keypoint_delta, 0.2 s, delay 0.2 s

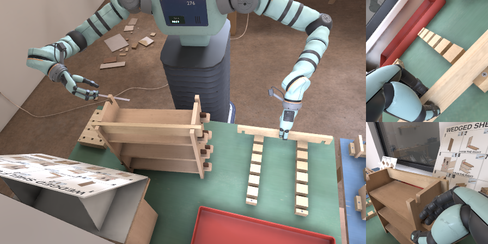R -391 563 573, 77 62 16, 20 0 -98, 20, tips 13 23 104, 18 55 105, 3 56 105. L 257 842 505, 1 100 0, 27 -1 96, 7, tips 11 -29 104, 15 -48 106, 3 -49 105. Base. Camera 1692, -12 81 58, 99 15 0

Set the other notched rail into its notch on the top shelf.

R500500500t500500500i500500500m500500500 L500452501497500493501500506t503480493i502515494m500504498
